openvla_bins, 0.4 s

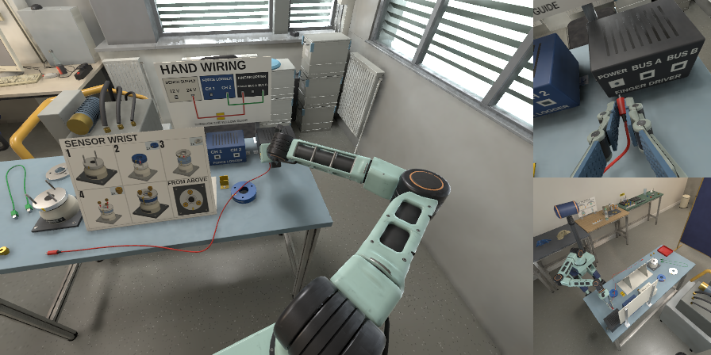R 10 -81 945, -12 2 99, 99 -10 12, 11. Base. Camera 667, 0 -71 -70

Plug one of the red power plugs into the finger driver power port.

126 119 136 126 128 128 0 128 128 128
